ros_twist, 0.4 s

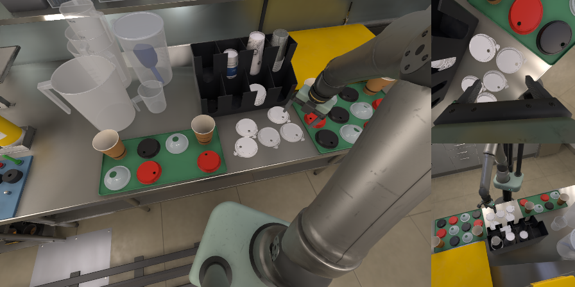R 503 28 127, 6 11 -99, -30 -95 -12, 98. Base. Head 20 60. Camera -6 173 672, 47 17 -87, 35 -94 0

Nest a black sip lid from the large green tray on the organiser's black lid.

twist: {linear: {x: 0.047, y: -0.226, z: -0.044}, angular: {x: -0.06, y: 0.03, z: 0.42}}
gripper: {position: 0.098}
cmd_vel: {linear: {x: 0.000, y: 0.000}, angular: {z: 0.000}}
head: {pan: 0.00, tilt: 0.00}
